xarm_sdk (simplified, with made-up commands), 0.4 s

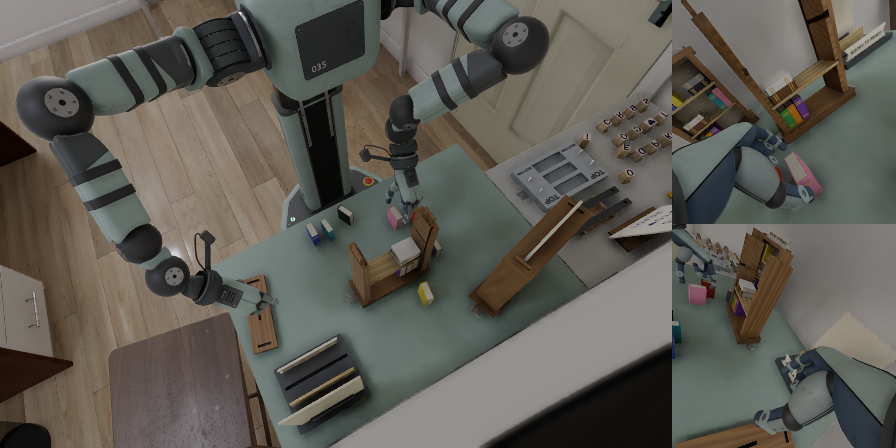R 437 -357 140, -17 25 -95, 82 57 1, 38, tips 13 5 105, 13 73 106, 5 37 62, -9 34 55. L 378 12 67, 1 -30 -95, -100 -3 0, 38, tips 13 -5 104, 13 -73 105, 5 -37 62, -8 -34 56. Base. Camera 744 -269 891, -44 14 -89, 47 88 -9
right.set_servo_cartesian([436.7, -357.4, 139.9, 179.6, -17.7, 124.9])
right.set_gripper_position(398)
right.move_thumb(12.7, 4.7, 104.6)
right.move_index(12.9, 73.3, 105.5)
right.move_middle(5.2, 36.8, 62.3)
right.move_ring(-8.6, 33.8, 55.4)
left.set_servo_cartesian([378.4, 12.0, 67.3, -179.9, -17.5, -88.4])
left.set_gripper_position(396)
left.move_thumb(13.0, -4.8, 104.3)
left.move_index(13.0, -73.1, 105.2)
left.move_middle(5.1, -36.8, 62.4)
left.move_ring(-8.3, -33.9, 55.7)
base.move(0.0, 0.0, 0.0)

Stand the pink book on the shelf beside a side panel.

right.set_servo_cartesian([436.8, -357.3, 140.0, 179.6, -17.7, 124.9])
right.set_gripper_position(399)
right.move_thumb(12.9, 4.0, 104.6)
right.move_index(13.0, 73.5, 105.5)
right.move_middle(5.2, 36.6, 61.7)
left.set_servo_cartesian([378.1, 12.5, 50.2, -180.0, -17.4, -88.4])
left.move_thumb(13.0, -5.5, 104.2)
left.move_middle(5.1, -36.8, 62.8)
left.move_ring(-9.1, -33.9, 55.2)
base.move(-0.1, 0.0, 0.0)
